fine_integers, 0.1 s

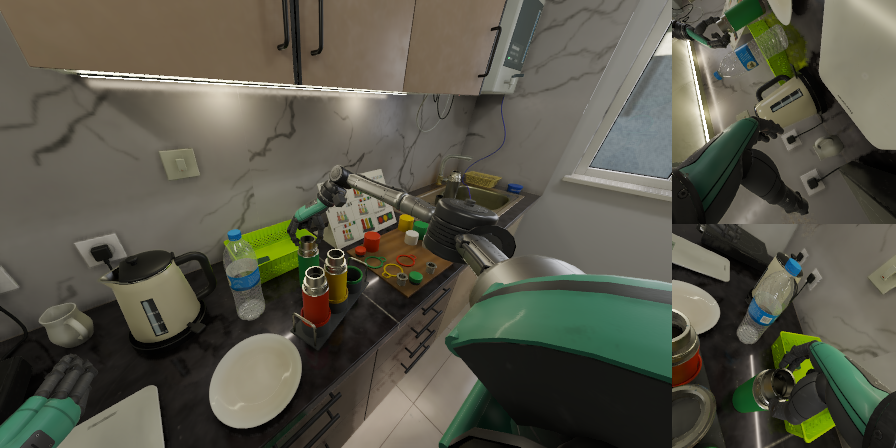R 588 -365 190, 0 0 -100, 57 82 0, 48, tips 15 17 124, 24 80 125, 6 80 125, -10 40 65, -21 39 59. L 503 195 151, 89 41 -20, -42 91 0, 96, tips 15 12 123, 22 -105 124, 4 -106 125, -13 -107 121, -28 -105 102. Base. Head -39 27. Camera 87 -58 572, 67 -56 -48, -63 -78 2
58821,-36543,18975,-9448,-29937,8,4766,1516,1743,12402,2351,7992,12516,604,8026,12462,-988,3997,6507,-2139,3905,5866,50324,19461,15081,-3801,17425,3143,9600,1510,1203,12275,2164,-10533,12391,402,-10649,12522,-1288,-10720,12150,-2835,-10454,10214,0,0,0,-6838,4775

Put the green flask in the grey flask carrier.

58877,-36513,18936,-9458,-29947,-1,5619,1512,1089,12454,2393,8190,12526,605,8176,12498,-995,4000,6620,-2115,3856,5932,50303,19476,15099,-3801,17425,3143,9600,1521,1272,12270,2115,-10560,12399,378,-10641,12527,-1285,-10718,12153,-2858,-10470,10240,-1,8,0,-6836,4775
